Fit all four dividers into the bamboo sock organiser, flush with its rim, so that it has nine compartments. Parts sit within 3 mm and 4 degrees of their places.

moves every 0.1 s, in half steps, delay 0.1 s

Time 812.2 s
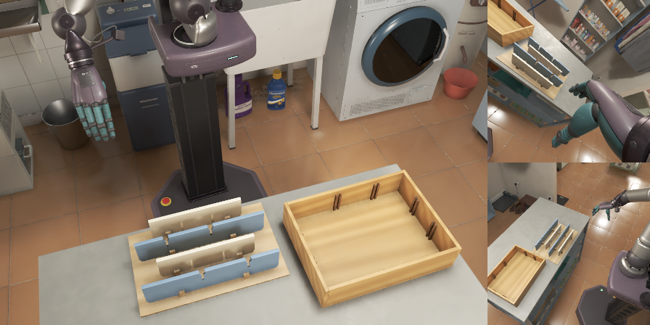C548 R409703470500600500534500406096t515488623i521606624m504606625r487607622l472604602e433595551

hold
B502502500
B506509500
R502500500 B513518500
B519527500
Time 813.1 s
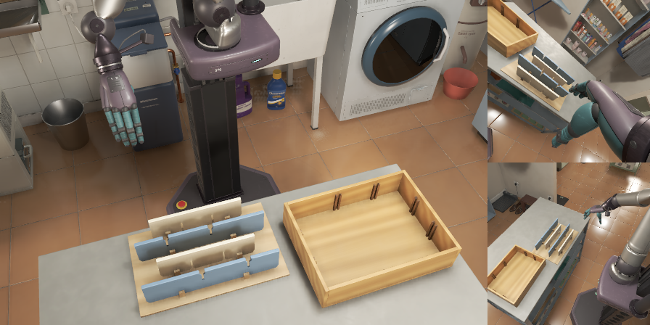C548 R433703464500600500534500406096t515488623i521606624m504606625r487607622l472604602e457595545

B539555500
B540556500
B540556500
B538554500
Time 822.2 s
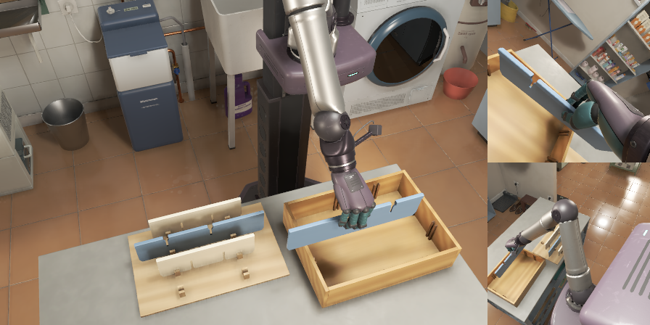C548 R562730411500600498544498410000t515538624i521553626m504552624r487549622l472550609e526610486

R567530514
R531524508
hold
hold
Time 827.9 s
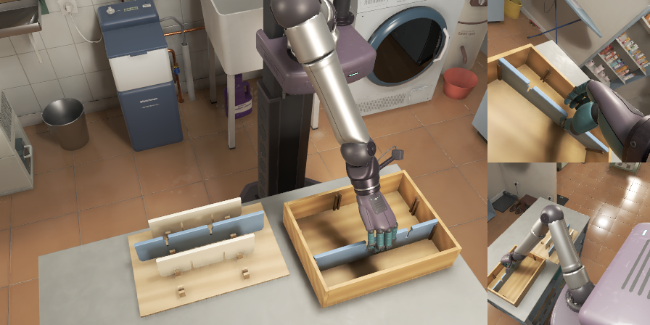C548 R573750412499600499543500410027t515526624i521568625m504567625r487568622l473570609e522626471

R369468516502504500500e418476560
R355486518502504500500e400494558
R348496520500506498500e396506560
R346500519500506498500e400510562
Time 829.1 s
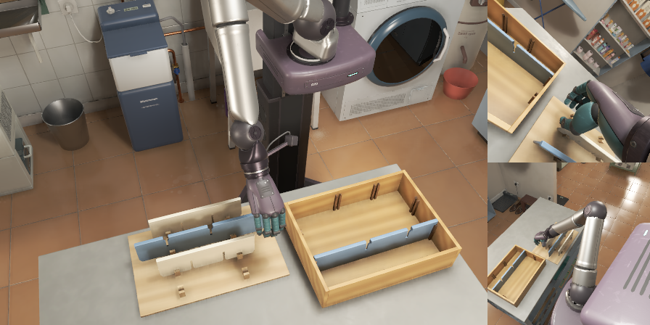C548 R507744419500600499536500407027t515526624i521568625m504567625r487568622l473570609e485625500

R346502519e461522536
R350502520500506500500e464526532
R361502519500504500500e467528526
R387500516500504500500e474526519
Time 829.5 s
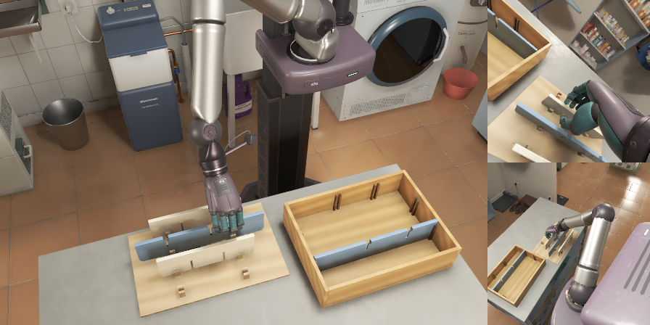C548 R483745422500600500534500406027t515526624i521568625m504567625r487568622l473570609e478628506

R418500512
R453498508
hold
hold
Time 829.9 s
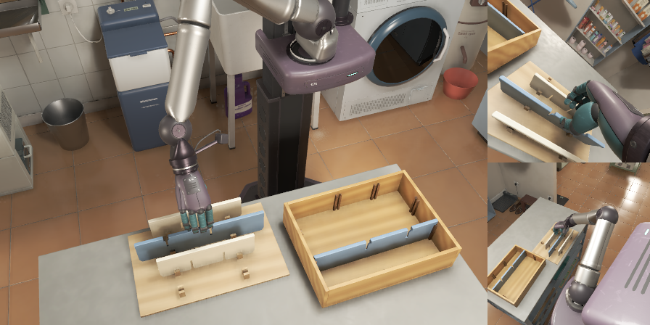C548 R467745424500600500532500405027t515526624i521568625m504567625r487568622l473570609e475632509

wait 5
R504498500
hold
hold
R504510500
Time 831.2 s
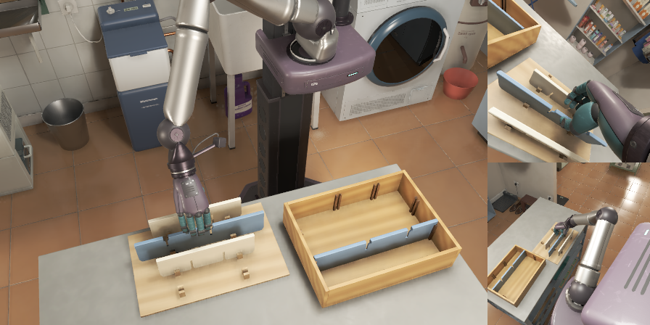C548 R466749423500600500532500405027t515526624i521568625m504567625r487568622l473570609e473634508

R504562502t500504500i500495500m500495500r500495500l500495500
R502550502498502500500
R502536502t500504500i500495500m500495500r500495500l500495500
R500520502t500504500i500495500m500495500r500495500l500495500
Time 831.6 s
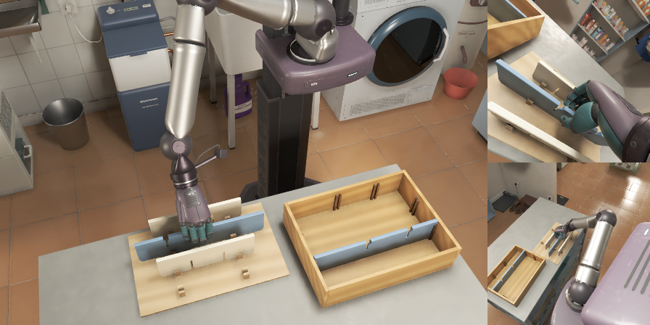C548 R467758423500600500532500405019t515529624i521564625m504563625r487564622l473566609e470642507

R502510502500500500500i500495500m500495500r500495500l500495500
Rt500503500i500494500m500494500r500495500l500495500
Rt500504500i500494500m500494500r500495500l500495500
Rt500504500i500494500m500494500r500495500l500495500
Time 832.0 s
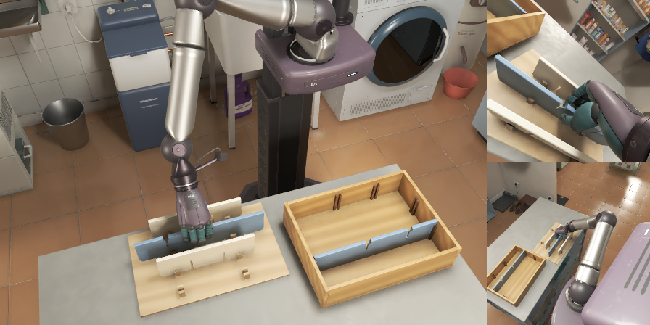C548 R467760423500600500532500405009t515533624i521557626m504556626r487558622l473560609e469644507

Rt500504500i500494499m500495499r500495500l500495500
Rt500504500r500496500l500496500
Rt500502499i500498499m500499499r500493500l500493500
Rt501507498i500496499m500498499
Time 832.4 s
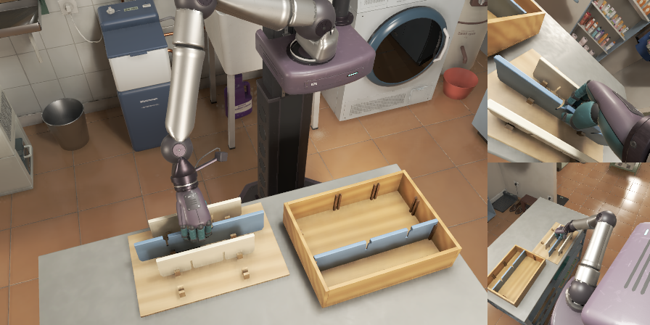C548 R467760423500600500532500405001t515536625i521552625m504552625r487552622l472554609e469644507

Rt501512496i499494498m500497499r501497499
Rt502514495m500497499r501497499
Rt502515495i500495498m500497499
R502496500r500498499
R502482500t501514496r500497499
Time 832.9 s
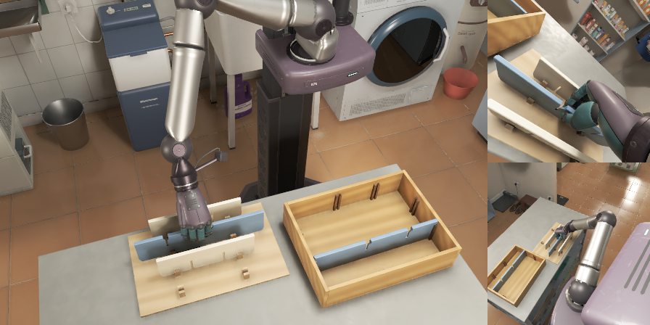C548 R467760423500600500532500405000t515536624i521551625m504550625r487549622l472550610e469644507

R502462500i499495498l501498499
R502426502
R504394502500502500500
R514370504500512500500
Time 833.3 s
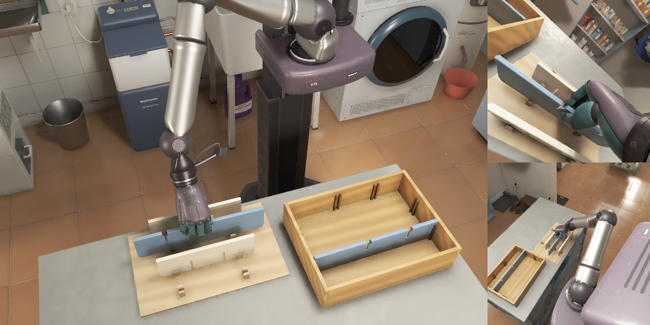C548 R467754423500600500532500405000t515536625i521551625m504550625r487549623l472550609e470640507

R532368504500526500500
R554394505500544500500i499491497m501497498
R572428507500560500500
R584460508502568500500
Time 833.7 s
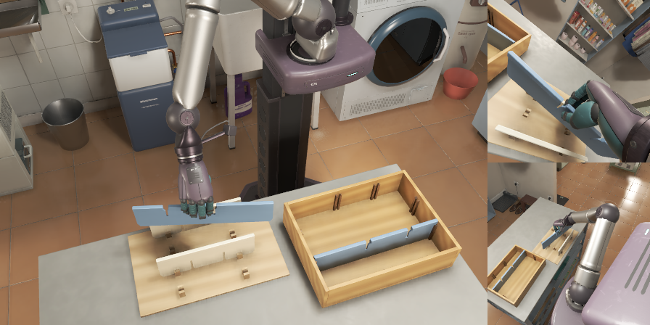C548 R472735424500600500517500402000t516537624i520553626m504550625r487547622l473548609e480624510

R587480511502574500500
R589490511502574500500
R589494513502576502500
R587492511500576502500e664452429
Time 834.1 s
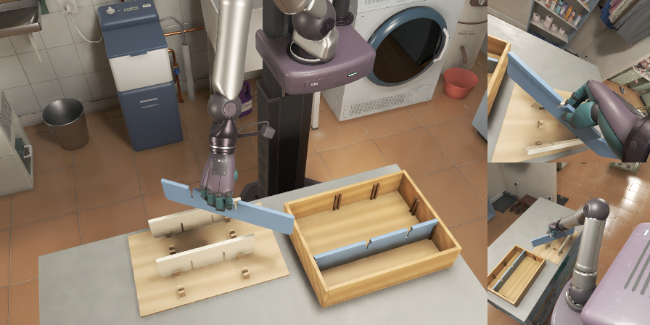C548 R485732425501600501478501402000t516537624i520553626m504550625r487547622l473548609e497611505

R587492511500576502500e669464436
R585490510500576502500e653476450
R587494513502576502500t499513495i500492497m500497499e625486463
R587496513502576502500
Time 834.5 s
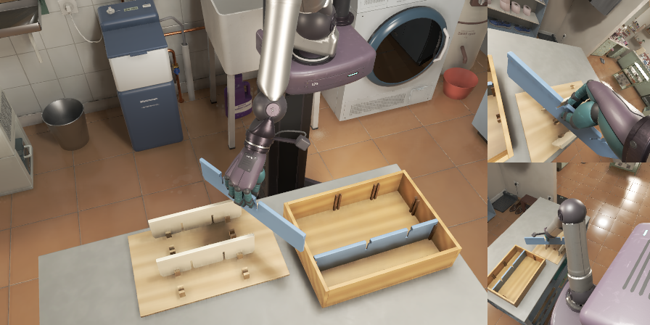C548 R499731426501600500441500419000t515537624i520553626m504550625r487547622l473548609e522605496

R589498515504576502500
R591498515504574500500
R593498513504574500500
R593498511504574500500
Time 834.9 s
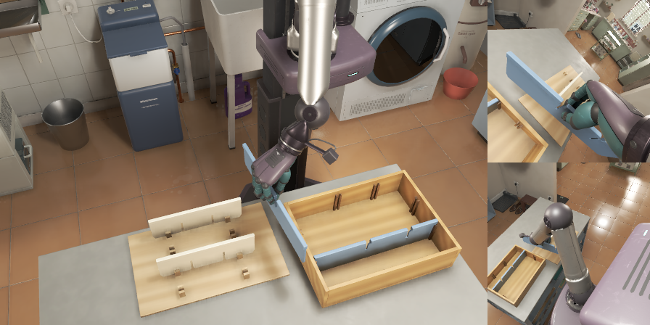C548 R512730428500600500413500450000t515537624i521552626m504550625r487547622l473548609e535604492

R593498511504576500500
R592498509504576499500
R592498509502574498500
R592498509502574500500
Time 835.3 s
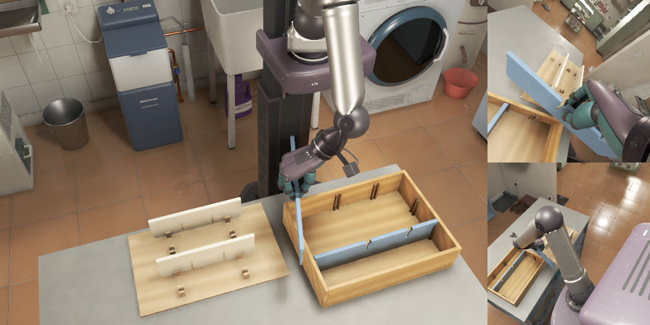C548 R526730429500600501401500489000t515537624i521552626m504550625r487547622l473548609e541607487

R594498509502574500500
R592498509502576500500
R592498509502576500500
R590496509502576500500
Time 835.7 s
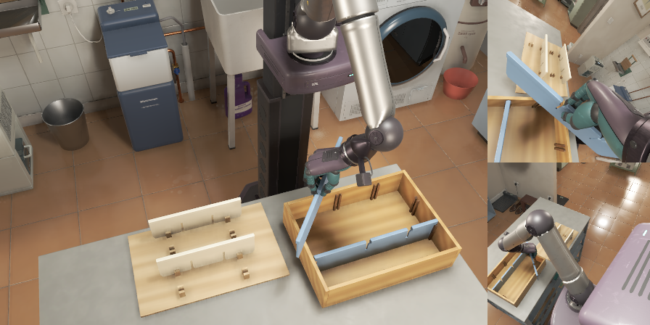C548 R540730431500600502404499529000t515537624i521552626m504550625r487547622l473548609e546612481

R590496509502574500500
R588496507502574500500e501546458
R588500507502574500500e481550455
R584508508502574500500e468556452
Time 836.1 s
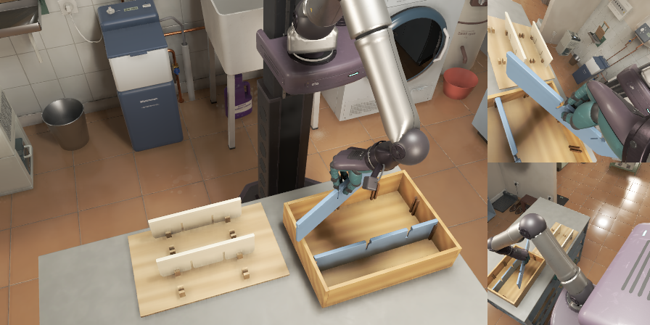C548 R555729432500600503424498565000t515537624i521552626m504550625r487547622l473548609e550618475

R578516508502570500500e464558451
R560526505502554500500e463556455
R538532505500536498500e466550462
R518526502e475536475
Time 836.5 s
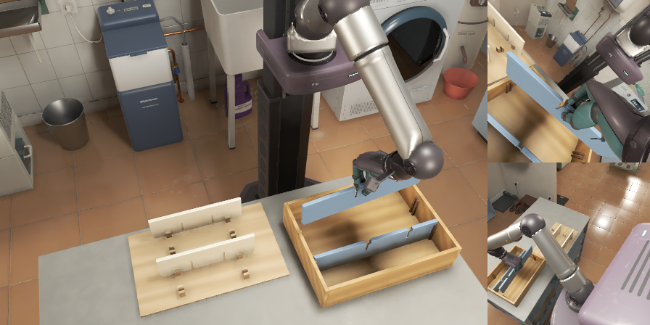C548 R567733433500600504453497588000t515537624i521552626m504550625r487547622l473548609e544628466

R508516503
hold
hold
hold
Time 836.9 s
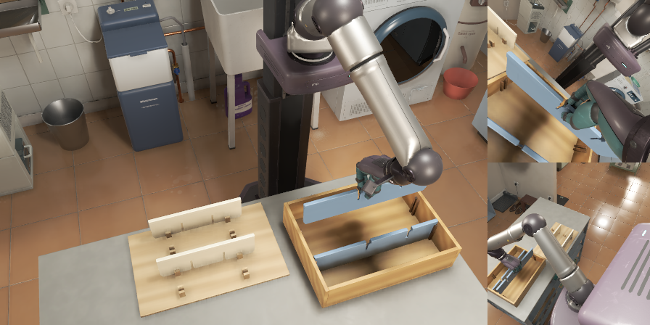C548 R568735434501600503456497590000t515537624i521552626m504550625r487547622l473548609e543630465

R498498502500500500500
R498500502
R494508501502498498500
R492518499503496494500e482522486
R492530499e472534480
R494536499502498496500e466542478
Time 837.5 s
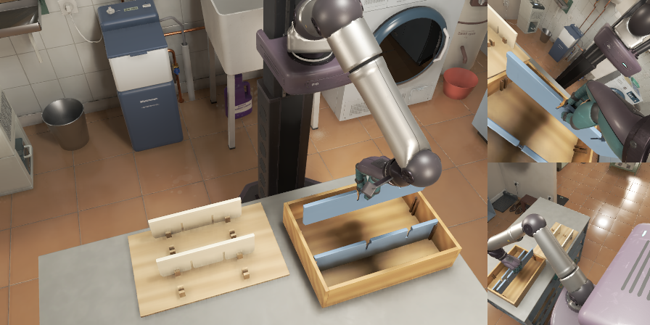C548 R568737433502600504455497589000t515537624i521552626m504550625r487547622l473548609e540633463

R494538501t498513495r501498499e470542478
R492534501e476538481
R496530501
R498530502498500502500
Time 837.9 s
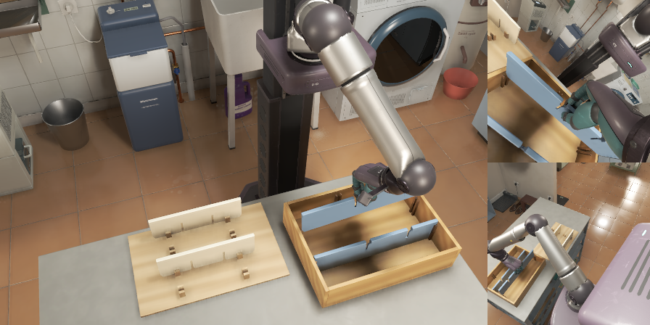C548 R567742433503600505454497589000t515537624i521552626m504550625r487547622l473548609e537638461

R502528502497500506500
R503528504497500508500
hold
R502510502
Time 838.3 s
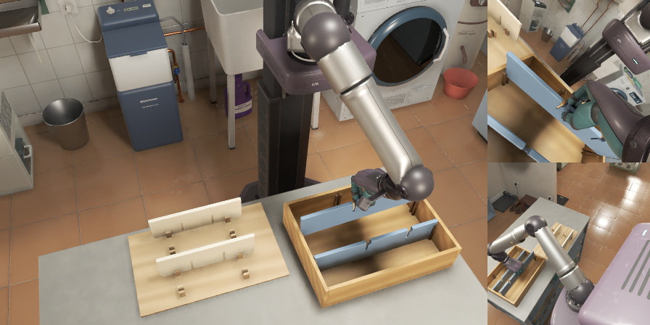C548 R567747433500600504454496589000t515537624i521552626m504550625r488547622l473548609e538641459

hold
R500500502
hold
hold
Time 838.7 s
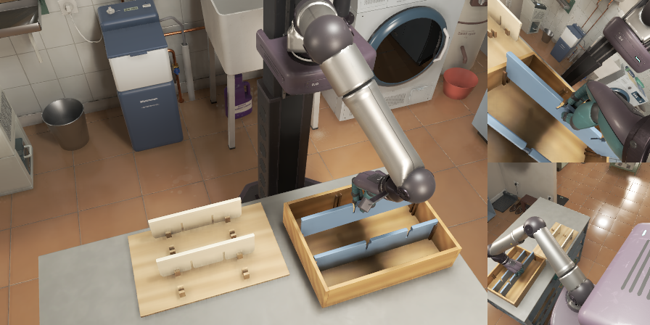C548 R567748433500600504454496589000t515537624i521552626m504550625r488547622l473548609e538642459

hold
hold
R498498502
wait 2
R498510504500500502500
R500524504500500504500
R501540504
R502550502500500504500
R500552502
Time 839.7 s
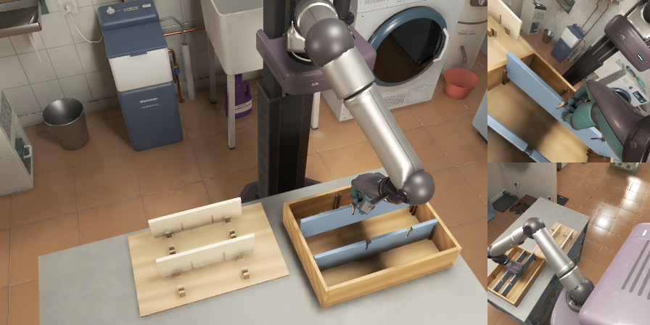C548 R567752434498600504454496589000t515537624i521552626m504550625r488547622l473548609e539644458

R500548502
R500536502
R498524502
R498514504
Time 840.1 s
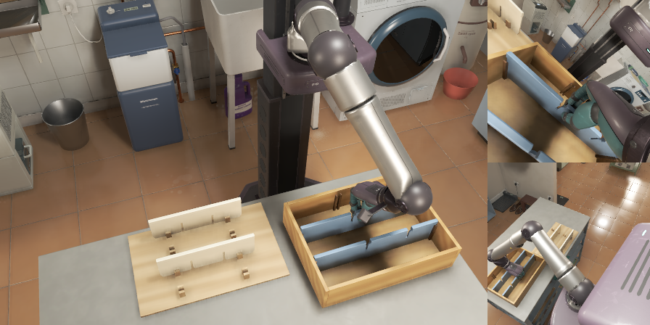C548 R567760433497600504454495589000t515537624i521552626m504550625r488547622l473548609e541650455

hold
Rt499512496i500493497m500497498
hold
hold
R498502502t499506498i499497499m500499499r500499500
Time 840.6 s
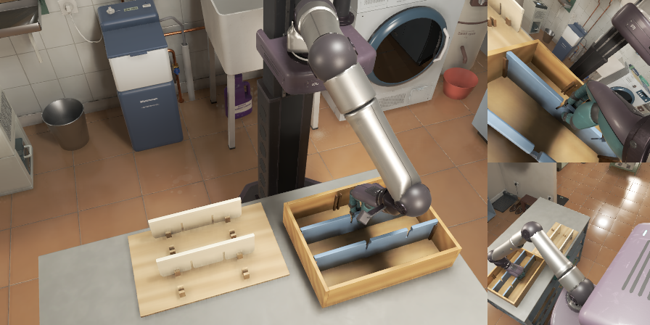C548 R567761434497600504454495589000t515536624i521552626m504550625r487547622l473548609e541650455

R498500502t499500500i499500500m500500501r500500501
Rt500498500i500502500m500502500r500502500l500502500
Rt500496500i500504500m500504500r500503499l499504500
Rt500490500i500516501m500513500r500515499l499513500
Rt500488500i500515500m500514500r500518500l499517501
R500498502t500494500i500509499m500512500l500513500
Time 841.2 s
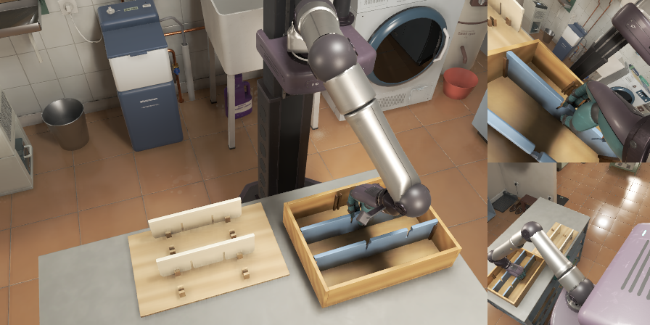C548 R567761434497600504454495589017t515529624i521563626m504559625r487557622l472557609e541651455

Ri500502499r500508500l500509500
R500496502l501505500
R500486502t500501500
R500468502
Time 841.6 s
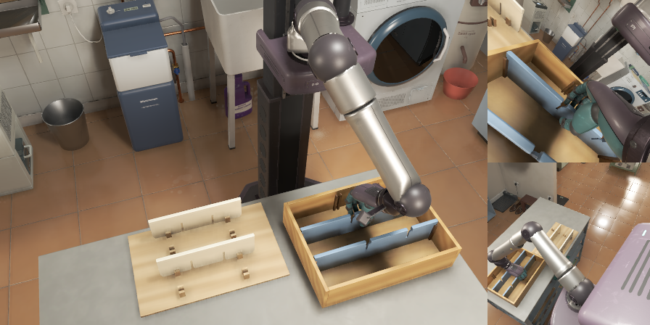C548 R567761434497600504454495589027t515525624i521568625m504568625r487568622l472570609e541650455

R498440502
R490416503
R461410503498500500500
R425422505498502500500
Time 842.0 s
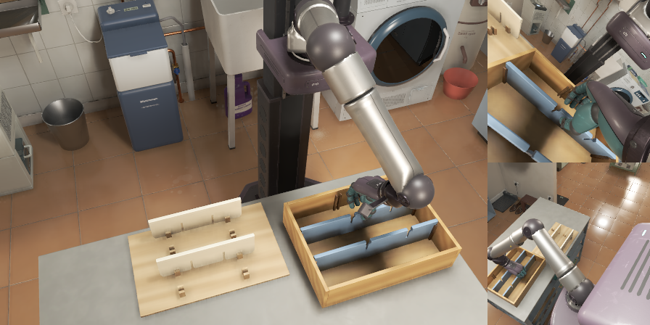C548 R567752434497600504454496589027t515526624i521568625m504568625r487568622l473570609e540645457

R386448506498504500500
R364472508498506500500
R352488508500506500500
R348496510500506500500
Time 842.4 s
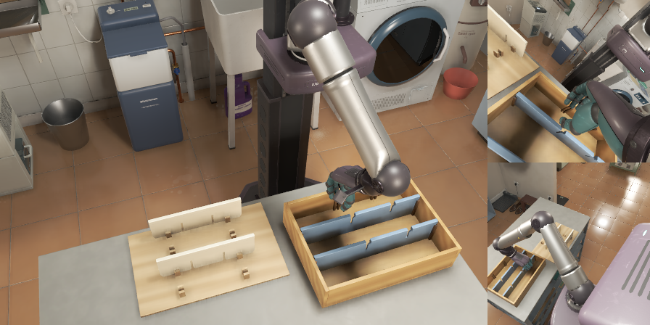C548 R547744434498600502457497590027t515526624i521568625m504568625r487568622l473570609e527635464

R346500509498506500500
R343502511498506500500
R343500511498506500500
R343500511498506500500
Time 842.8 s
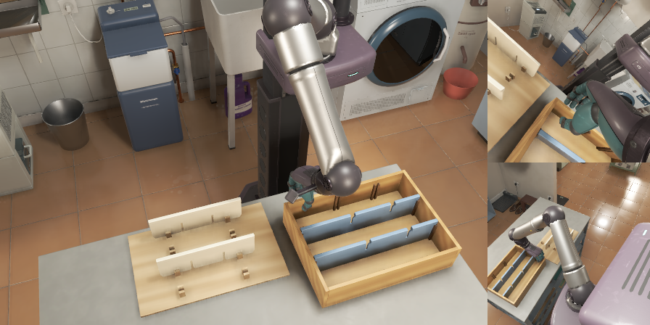C548 R526744435498600502459498591027t515526624i521568625m504568625r487568622l473570609e518633468

R343502511498506500500
R345502511498506500500
R345502511498506500500
R346502509498506500500
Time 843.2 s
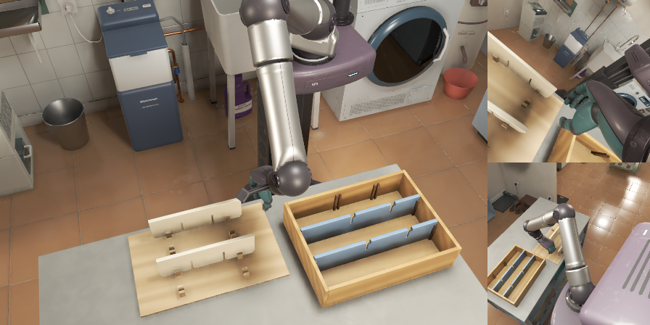C548 R498744436499600501463499593027t515526624i521568625m504568625r487568622l473570609e505633474

R346502509498506500500
R345502511498506500500
R350500510498506500500
R358500511498506500500
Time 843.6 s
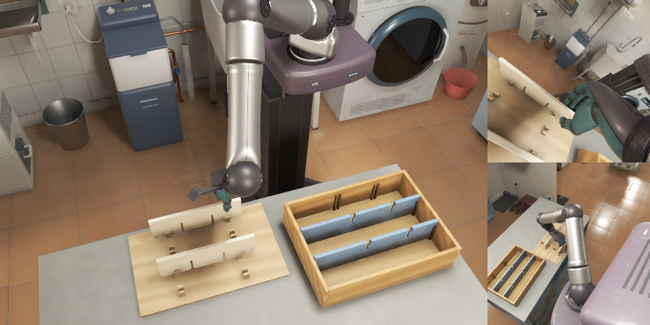C548 R477745437500600500465500594027t515526624i521568625m504568625r487568622l473570609e498635477

R384500510
R418500508
R453500506500502502500
hold
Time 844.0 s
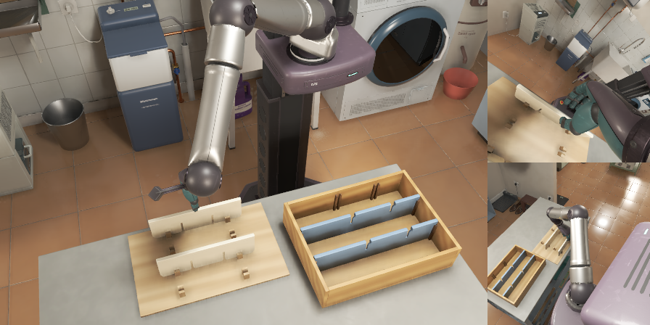C548 R459745437500600500468500595027t515526624i521568625m504568625r487568622l473570609e490640480

R492498503
hold
hold
hold
hold
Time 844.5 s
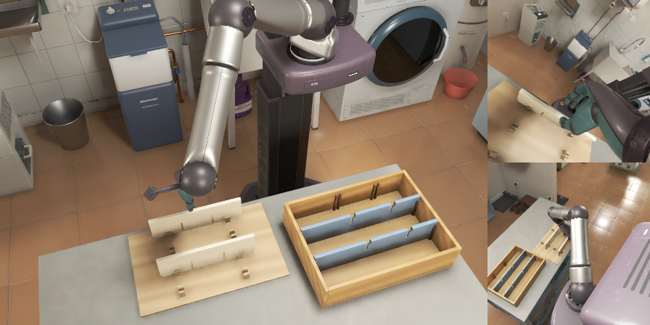C548 R457745437499600500468500595027t515526624i521568625m504568625r487568622l473570609e490641479

hold
R504498502
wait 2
R504508502e505504495
R504522502500500498500e501514490
R502540502
R502552500
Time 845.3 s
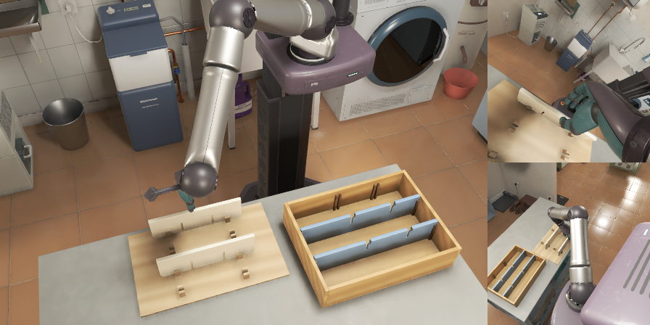C548 R458747437500600500468500595027t515526624i521568625m504568625r487568622l473570609e490642478

R502560502
R502560502t500505500i500496500m500496500r500495500l500495500
R502550502
R502536502t500505500i500495500m500496500r500495500l500495500
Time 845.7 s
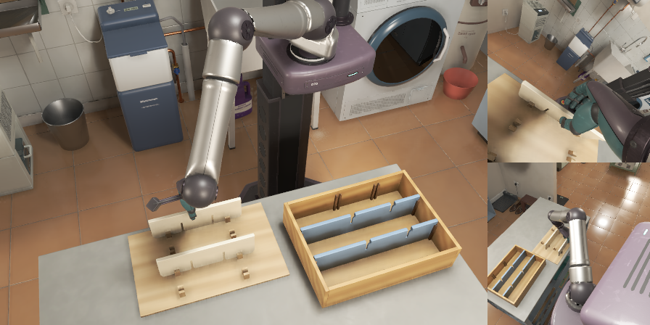C548 R458756437500600500468500595022t515528624i521566625m504566625r487566622l473568610e489649476

R500520502t500504500i500495500m500496500r500495500l500494500
Rt500504500i500495500m500496500r500495500l500494500
Rt500504500i500495500m500496500r500495500l500494500
Rt500504500i500495500m500496500r500495500l500494500
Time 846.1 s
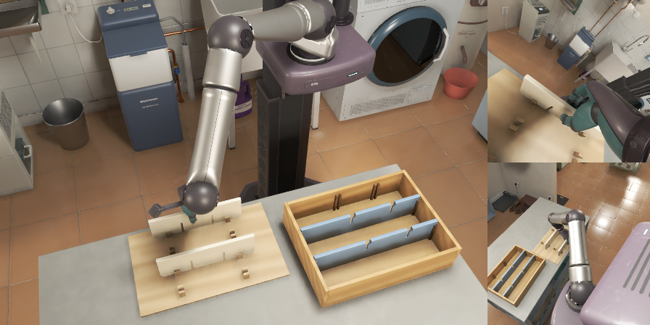C548 R458760437500600500468500595013t515533624i521560625m504561625r487560622l473561610e489651475

Rt500504500i500495500m500496500r500495500l500494500
Rt500504500i500495500m500496500r500494500
Rt500505500i500495500m500496500
Rt500500499i500498500m500496500
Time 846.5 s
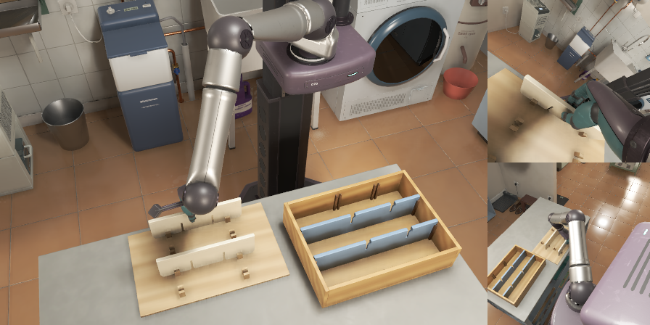C548 R458760437500600500468500595003t515537625i521555626m504556625r487554622l473554610e489651475

Rt500500499i500500499m500495500
Rt501508498i500496499m500500499r500498499l500499499
Rt501514496i500494498m500500499
Rt501516495i499492497r501498499
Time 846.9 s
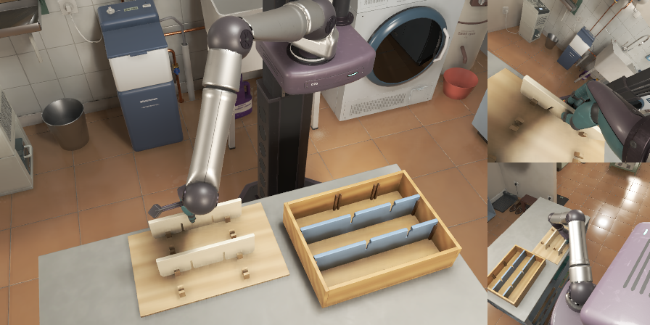C548 R458760437500600500468500595001t515536624i521553626m504552625r487551622l473553609e489651475

R501496504m501498499r501497499
R501482504i499492497
R501462504
R502428502m500498499
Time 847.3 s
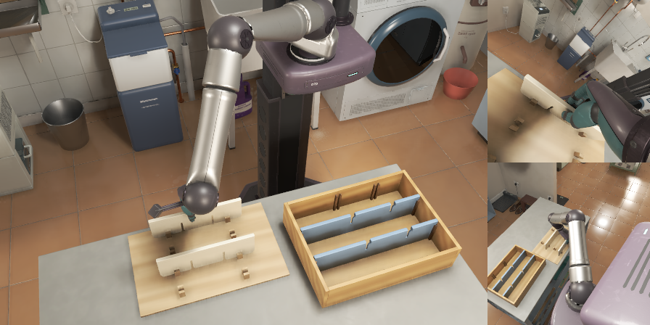C548 R458759437500600500468500595000t515538624i521553626m505553625r488552622l472554609e489649476

R504398502
R516376500500494500500
R533374496500486500500
R561394491500474500500
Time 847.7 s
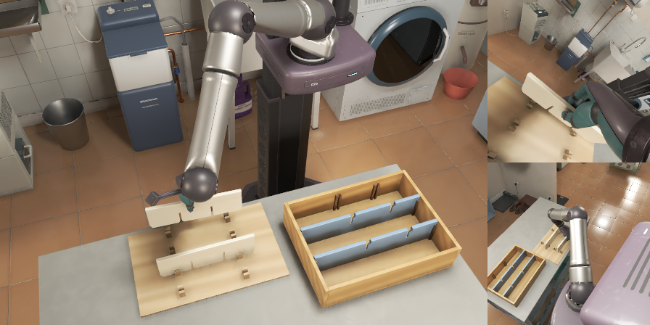C548 R458747437500600500467500595000t515539624i521554626m504553625r488551622l473553609e490641479

R584424486500464500500
R603454484502456500500
R609476483502452500500
R611488481502450502500
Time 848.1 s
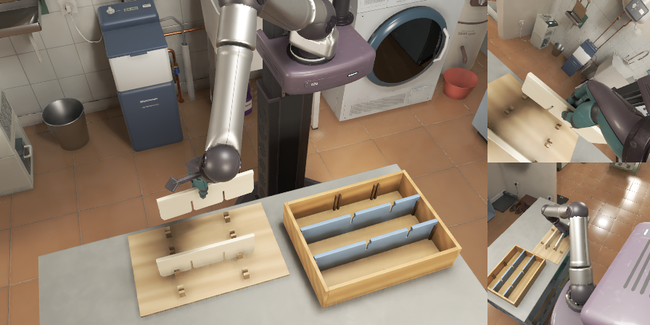C548 R469733435500600500452500588000t515539624i521554626m504553624r488551622l473553609e497629482

R613492482500450500500
R613492482500450500500
R613494484500450500500
R613494482500450500500
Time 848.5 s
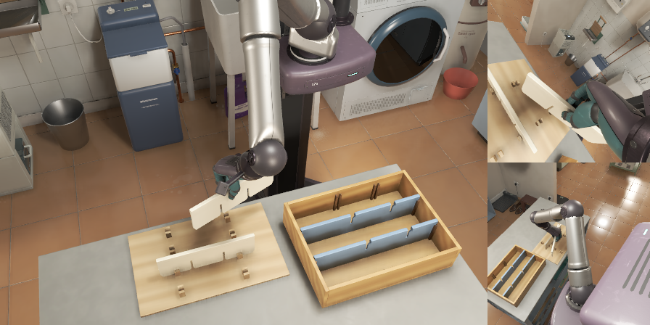C548 R486731432499600501430499572000t515539624i521554626m504553624r488551622l473553609e505624481

R613494484500450500500
R613494482500450500500
R611496483502450500500
R611494481502450500500
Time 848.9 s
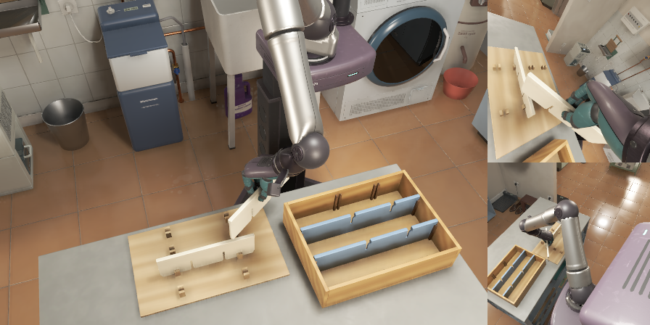C548 R506731429499600501412499547000t515539624i521554626m504553624r488551622l473553609e514620479

R611494481502450500500t501513496i499490497
R613494482500450500500
R613496482500450500500
R611496481500450500500
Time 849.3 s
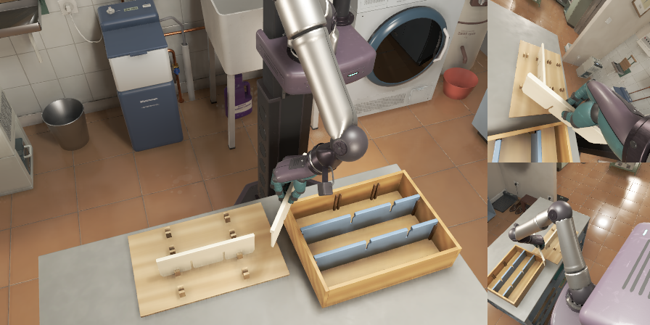C548 R521730426499600501403498525000t515539625i521553626m504553624r488551622l473553609e520619478

R611496481502450500500
R611494481502450500500
R611494481502450500500
R611496483502450500500
